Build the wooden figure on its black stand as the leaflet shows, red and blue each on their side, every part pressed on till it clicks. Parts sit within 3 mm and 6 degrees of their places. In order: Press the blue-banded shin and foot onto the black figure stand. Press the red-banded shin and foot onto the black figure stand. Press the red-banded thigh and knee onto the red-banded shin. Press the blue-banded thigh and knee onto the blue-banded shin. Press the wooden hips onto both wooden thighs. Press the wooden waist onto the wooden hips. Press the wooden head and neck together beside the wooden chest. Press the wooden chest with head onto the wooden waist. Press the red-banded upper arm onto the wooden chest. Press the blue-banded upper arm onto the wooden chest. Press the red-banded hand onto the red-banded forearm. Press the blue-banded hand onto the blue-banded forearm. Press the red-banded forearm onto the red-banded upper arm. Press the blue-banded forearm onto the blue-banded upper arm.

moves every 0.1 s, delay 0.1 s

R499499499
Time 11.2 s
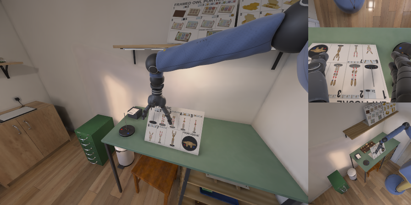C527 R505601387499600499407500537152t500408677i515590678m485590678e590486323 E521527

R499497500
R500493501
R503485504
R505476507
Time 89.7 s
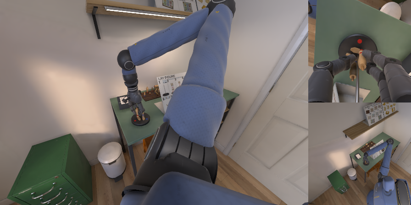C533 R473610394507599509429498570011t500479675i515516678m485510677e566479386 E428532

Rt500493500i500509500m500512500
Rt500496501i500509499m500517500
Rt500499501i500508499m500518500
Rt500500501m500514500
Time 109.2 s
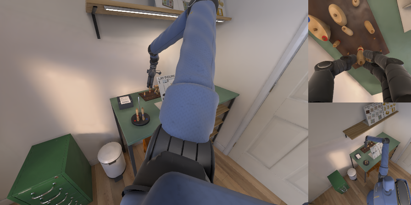C533 R492602491483599500488498401012t500483675i515517677m485517677e550475389 E428532

R500496498t500523489i500481492m500480492
R500492497t500521491i500483494m500482493
R500487493t500519492i500484494m500484494
R498479485500501500500t500517492i500485494m500485494
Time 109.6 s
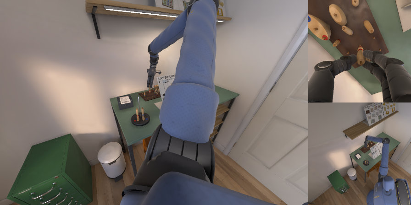C533 R492600490483599500488498401013t500482675i515517677m485517678e551473388 E428532

R496473475500502500500t500517493i500486495
R494468463500503500500t500516493m500486495
R492466453499504500500i500487495
R491467447499504500500m500487495
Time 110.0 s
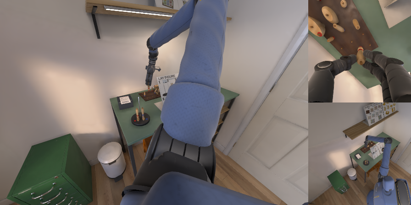C533 R489588476484599501483499401013t500482675i515518677m485518678e557464378 E428532

R490469446499504500500e516480471
R490472445499505500500t500515494
R489475443499505500500
R489479441499505500500
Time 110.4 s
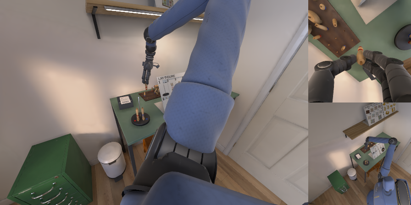C533 R485577454484599503476499403013t500482675i515518677m485518678e566456363 E428532

R489483440499505500500
R489487439499505500500e519494477
R489491438498505501500e519497480
R488497439498505501500e530515497
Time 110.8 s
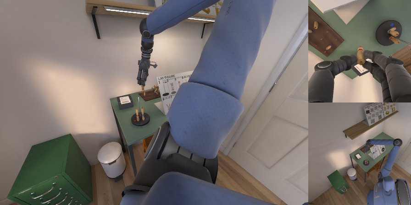C533 R479572430484599504469499405013t500482675i515517677m485518678e574452352 E428532

R489501441498505500500e542539518
R489506442498505500500e542555532
R489509444498505500500e533559538
R490511453499504500500e521555539
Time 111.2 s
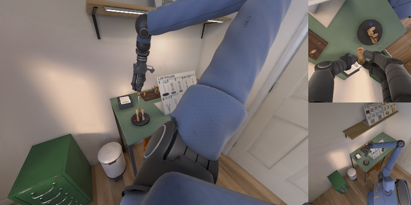C533 R475574406484599505462498408013t500482675i515517677m485518678e591471360 E428532

R492513464e510540531
R494513478499501499500e502521519
R496511488i500489496
R498505495
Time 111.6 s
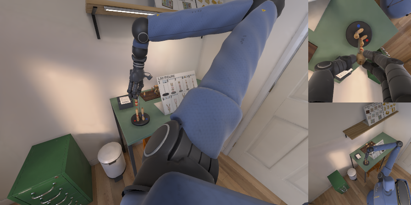C533 R472579396484599505459499409013t500482676i515517677m485517677e593481368 E428532

R500501498499500500500
hold
hold
hold
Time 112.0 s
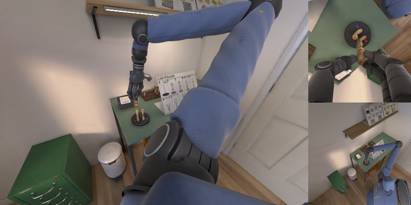C533 R472580396484599504459498409013t500482676i515517677m485517677e593481369 E428532

R500501498501500500500
R500503498502500499500
R500505498
R500505499
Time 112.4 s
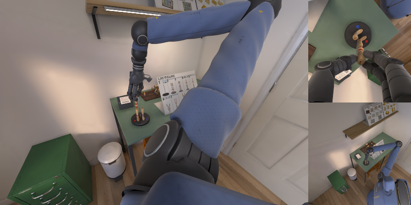C533 R472581396485599506459499409013t500482676i515517677m485517677e592481369 E428532

R500504499
R501503498
R501502498
hold
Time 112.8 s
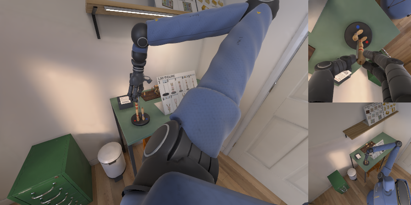C533 R473583396485599506459499409013t500482676i515517677m485517677e592482370 E428532

hold
hold
R500502499t500523489i500483493m500482493
R500505499t500527487i500480492m500480492
R500506499t500527486m500479491
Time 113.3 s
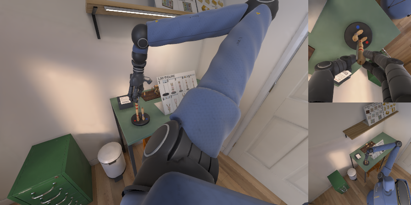C533 R473584396485599506459499409012t500482675i515517677m485517677e592483371 E428532

R500507498
R500509499i500479492
R500509499t500525487i500479491
R500509499
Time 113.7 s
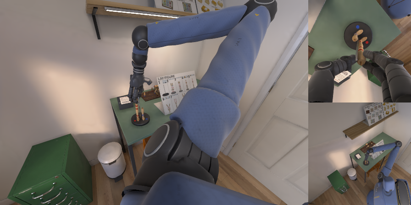C532 R472585396485599506459499409012t500483675i515517677m485517677e593484372 E428532

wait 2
R500505499
R500501499
R499498499
R500496498
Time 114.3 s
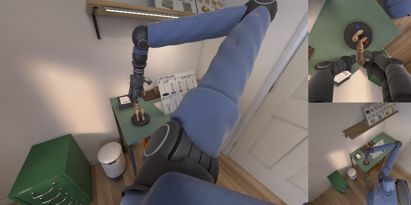C533 R473585396485599506459499409012t500483674i515517677m485517677e592483371 E428532

R500496498
hold
hold
hold
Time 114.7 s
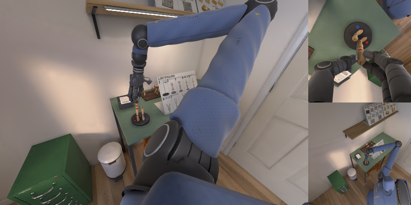C533 R472585396485599506459499409012t500483675i515517677m485517677e592483371 E428532

R501498499t500513495i500489496m500489496
R501500499t500500499i500499500m500499500
Rt500499500i500501500m500501500
Rt500498500i500503500m500503500
R500500499t500497500i500504500m500504500
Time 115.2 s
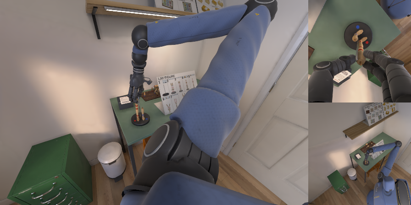C533 R473585396485599506459499409017t500480675i515519677m485519678e592483371 E428532

R500499499t500494500i500507500m500507500
R500494499t500492501i500507501m500507500
R500487499t500495501i500505501
R500476502t500497501m500502500
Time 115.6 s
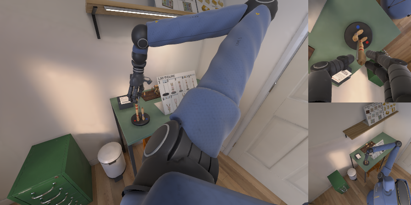C533 R472583396485599506459499409031t500473676i515526678m485526678e592482370 E428532

R501469507
R501468518500499500500
R502473529500498500500
R502485541500498500500
